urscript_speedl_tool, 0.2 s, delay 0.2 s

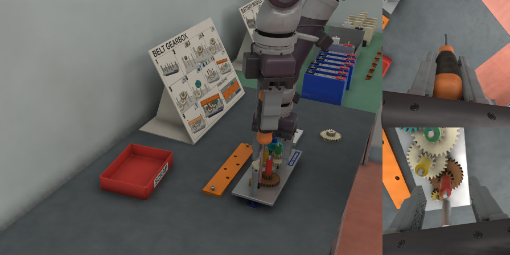R 203 590 955, -1 100 0, 90 1 -44, 62. L 137 359 713, 0 100 0, 10 0 -100, 30. Base. Camera 1541, 1 47 88, 100 -2 0

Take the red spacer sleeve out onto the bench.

speedl(in_tool([0.001, 0.004, -0.001, 0.00, 0.00, 0.00]), a=5) # right
rq_move(87) # right
speedl(in_tool([0.002, 0.001, -0.001, 0.00, 0.00, 0.00]), a=5) # left
rq_move(199) # left
set_base([0.000, 0.000, 0.00])
